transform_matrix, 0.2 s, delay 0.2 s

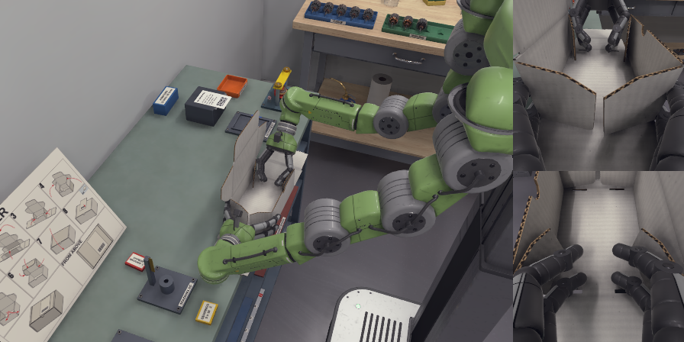R 517 -76 885, 4 75 -66, 100 -5 0, 32, tips 18 -24 147, 18 23 147, -18 23 146, -18 -22 146. L 526 74 882, -6 -96 -28, -100 6 0, 126, tips 18 75 146, 18 -74 146, -18 -74 146, -18 74 146. Base. Camera 252 901 1921, 22 -68 -70, -95 -33 2
right matrix: 0.028 0.999 0.038 0.517 0.664 -0.046 0.746 -0.076 0.747 0.004 -0.665 0.885; gripper: 0.032; thumb: 0.018 -0.024 0.147; index: 0.018 0.023 0.147; middle: -0.018 0.023 0.146; ring: -0.018 -0.022 0.146
left matrix: -0.018 -0.998 -0.057 0.526 -0.283 0.060 -0.957 0.074 0.959 -0.001 -0.283 0.882; gripper: 0.126; thumb: 0.018 0.075 0.146; index: 0.018 -0.074 0.146; middle: -0.018 -0.074 0.146; ring: -0.018 0.074 0.146
base: 0.000 0.000 0.000

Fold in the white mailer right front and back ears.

right matrix: 0.028 0.999 0.040 0.518 0.667 -0.048 0.744 -0.079 0.745 0.006 -0.667 0.885; gripper: 0.034; thumb: 0.018 -0.025 0.147; index: 0.018 0.025 0.147; middle: -0.018 0.023 0.147; ring: -0.018 -0.023 0.146
left matrix: -0.015 -0.999 -0.052 0.527 -0.287 0.055 -0.957 0.072 0.958 0.000 -0.287 0.881; gripper: 0.117; thumb: 0.018 0.061 0.151; index: 0.018 -0.054 0.151; middle: -0.018 -0.052 0.152; ring: -0.018 0.050 0.152
